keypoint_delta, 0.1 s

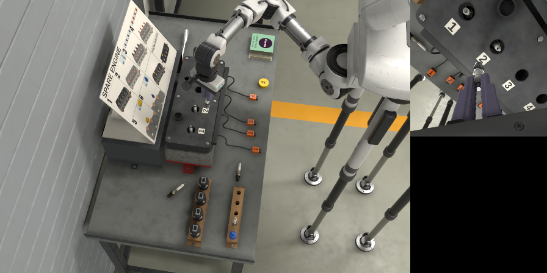R 5 1413 945, 0 100 -1, -78 1 63, 9. Base. Camera 1681, 0 87 48, 100 0 0

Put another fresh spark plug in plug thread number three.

R485496552492500507506499496
